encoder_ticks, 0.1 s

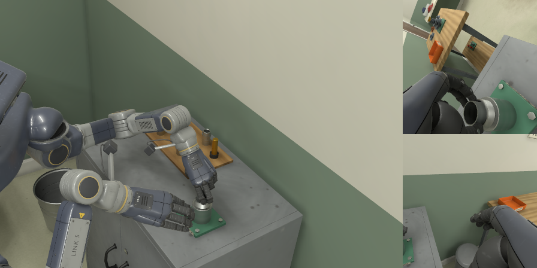R joints 29 93 -40 106 67 -97 74, 474 -39 277, 17 50 -85, 98 -2 18, 96, tips 15 -12 123, 21 106 124, 4 106 125, -13 107 122, -28 104 102. L joints 56 79 -60 96 83 -80 -31, 532 229 103, 27 16 -95, -51 86 0, 32, tips 15 -23 124, 24 -70 125, 6 -70 125, -10 -43 56, -22 -41 51. Torso joints 494. Base. Camera 630 -848 1079, -9 81 -58, 99 15 6
2382,3107,1593,3256,2805,946,2893,96,15,-12,123,21,106,124,4,106,125,-13,107,122,-28,104,102,2688,2950,1369,3145,2987,1138,1699,32,15,-23,124,24,-70,125,6,-70,125,-10,-43,56,-22,-41,51,494,0,0,2048

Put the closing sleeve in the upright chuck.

2382,3106,1593,3257,2805,946,2893,96,15,-12,123,21,106,124,4,106,125,-13,107,122,-28,104,102,2687,2952,1369,3145,2988,1137,1700,35,15,-21,124,25,-72,125,6,-72,125,-10,-41,56,-21,-41,51,494,0,0,2048
